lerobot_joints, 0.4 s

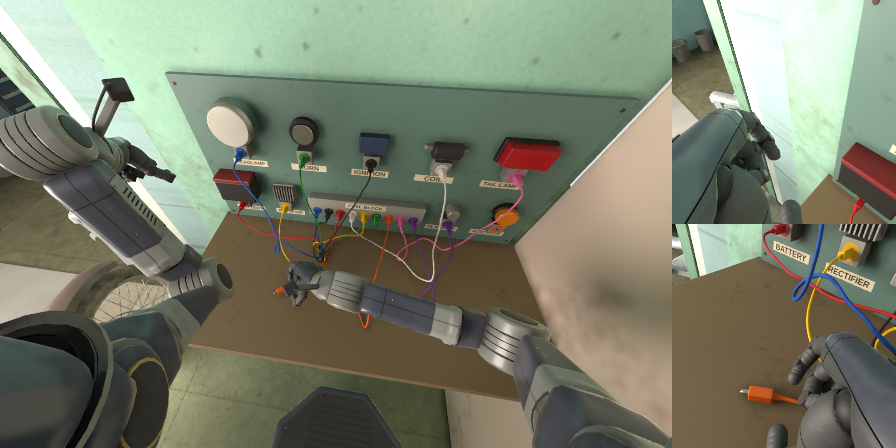R joints 14 42 -93 91 19 -45 75, 383 177 36, -18 48 -86, 92 40 4, 24, tips 16 19 106, 16 74 108, 6 43 74, -10 40 66, -22 39 60. L joints 25 51 14 113 -4 -115 31, 471 434 335, 47 -21 -86, -46 -89 -4, 25, tips 17 -19 106, 17 -75 108, 7 -43 75, -10 -40 66, -21 -39 59. Torso joints 636. Base. Camera 111 13 654, 64 9 -76, 15 -99 0
{"right_j1.pos": 13.5, "right_j2.pos": 42.4, "right_j3.pos": -92.6, "right_j4.pos": 90.6, "right_j5.pos": 18.7, "right_j6.pos": -45.0, "right_j7.pos": 75.2, "right_grip.pos": 25, "right_thumb_x.pos": 15.8, "right_thumb_y.pos": 19.5, "right_thumb_z.pos": 106.0, "right_index_x.pos": 16.3, "right_index_y.pos": 74.3, "right_index_z.pos": 107.7, "right_middle_x.pos": 6.5, "right_middle_y.pos": 43.4, "right_middle_z.pos": 73.7, "right_ring_x.pos": -9.9, "right_ring_y.pos": 40.1, "right_ring_z.pos": 65.9, "right_little_x.pos": -21.5, "right_little_y.pos": 39.3, "right_little_z.pos": 59.8, "left_j1.pos": 25.1, "left_j2.pos": 51.2, "left_j3.pos": 13.5, "left_j4.pos": 113.3, "left_j5.pos": -4.1, "left_j6.pos": -114.9, "left_j7.pos": 30.7, "left_grip.pos": 26, "left_thumb_x.pos": 16.6, "left_thumb_y.pos": -19.1, "left_thumb_z.pos": 106.4, "left_index_x.pos": 16.5, "left_index_y.pos": -74.8, "left_index_z.pos": 107.9, "left_middle_x.pos": 6.5, "left_middle_y.pos": -43.3, "left_middle_z.pos": 74.5, "left_ring_x.pos": -9.7, "left_ring_y.pos": -39.8, "left_ring_z.pos": 66.0, "left_little_x.pos": -21.4, "left_little_y.pos": -39.4, "left_little_z.pos": 59.4, "t1.pos": 636.4, "forward.pos": 0.0, "left.pos": 0.0, "turn_left.pos": 0.0}

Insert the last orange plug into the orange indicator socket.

{"right_j1.pos": 11.2, "right_j2.pos": 42.4, "right_j3.pos": -91.4, "right_j4.pos": 87.2, "right_j5.pos": 19.0, "right_j6.pos": -43.3, "right_j7.pos": 75.3, "right_grip.pos": 26, "right_thumb_x.pos": 15.0, "right_thumb_y.pos": 18.9, "right_thumb_z.pos": 105.8, "right_index_x.pos": 16.3, "right_index_y.pos": 74.2, "right_index_z.pos": 107.7, "right_middle_x.pos": 6.5, "right_middle_y.pos": 43.4, "right_middle_z.pos": 73.8, "right_ring_x.pos": -9.9, "right_ring_y.pos": 40.2, "right_ring_z.pos": 65.9, "right_little_x.pos": -20.7, "right_little_y.pos": 39.1, "right_little_z.pos": 59.1, "left_j1.pos": 25.2, "left_j2.pos": 51.0, "left_j3.pos": 13.6, "left_j4.pos": 113.3, "left_j5.pos": -4.0, "left_j6.pos": -114.8, "left_j7.pos": 30.6, "left_grip.pos": 27, "left_thumb_x.pos": 16.6, "left_thumb_y.pos": -19.2, "left_thumb_z.pos": 107.0, "left_index_x.pos": 16.0, "left_index_y.pos": -75.5, "left_index_z.pos": 108.0, "left_middle_x.pos": 6.6, "left_middle_y.pos": -43.3, "left_middle_z.pos": 74.6, "left_ring_x.pos": -9.7, "left_ring_y.pos": -39.8, "left_ring_z.pos": 66.1, "left_little_x.pos": -21.2, "left_little_y.pos": -39.3, "left_little_z.pos": 59.1, "t1.pos": 637.1, "forward.pos": 0.1, "left.pos": 0.0, "turn_left.pos": 0.0}
